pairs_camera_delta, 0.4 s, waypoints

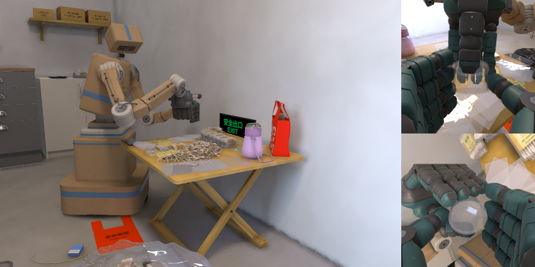R -91 -131 1822, 12 51 85, -6 86 -50, 53, tips 0 -42 179, 43 36 184, 14 36 184, -14 37 184, -43 36 184. L -86 -121 1858, -6 31 -95, -100 -3 6, 49, tips 0 43 180, 43 -32 184, 14 -32 184, -14 -32 184, -43 -32 184. Camera 883, 1 -98 -20

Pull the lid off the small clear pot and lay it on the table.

R: position x=+1 y=+8 z=+20 rotation rx=+0.3 ry=+0.0 rz=-0.4 grip=-17 thumb thumb_x=+0 thumb_y=+19 thumb_z=-3 index index_x=+0 index_y=-9 index_z=-2 middle middle_x=+0 middle_y=-11 middle_z=-2 ring ring_x=+0 ring_y=-11 ring_z=-2 little little_x=+0 little_y=-9 little_z=-2 | L: position x=-2 y=-9 z=-14 rotation rx=-1.2 ry=+0.4 rz=-0.3 grip=-15 thumb thumb_x=+0 thumb_y=-19 thumb_z=-4 index index_x=+0 index_y=+10 index_z=-2 middle middle_x=+0 middle_y=+10 middle_z=-2 ring ring_x=+0 ring_y=+10 ring_z=-2 little little_x=+0 little_y=+10 little_z=-2
